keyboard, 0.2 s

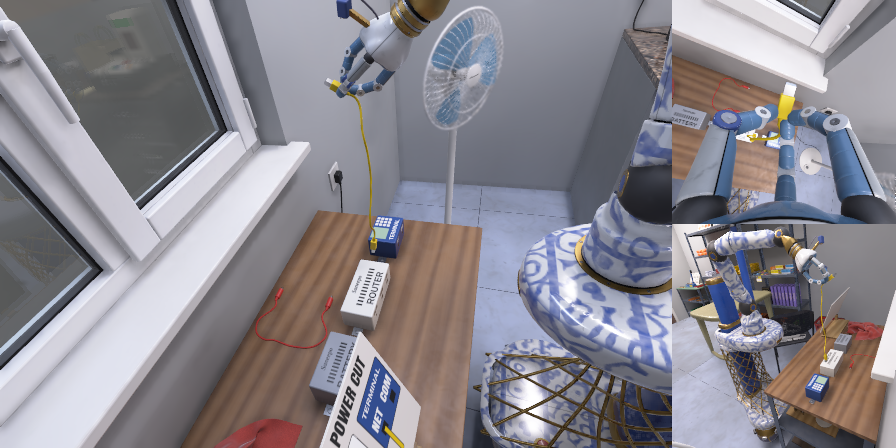R -21 247 660, -69 67 27, 44 9 90, 7, tips 0 -15 145, 7 9 142, -4 7 143. Base. Camera 771, -11 65 75, 99 16 0

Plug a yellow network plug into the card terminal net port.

> d17 f21 s25 k2 e1 j1 z25
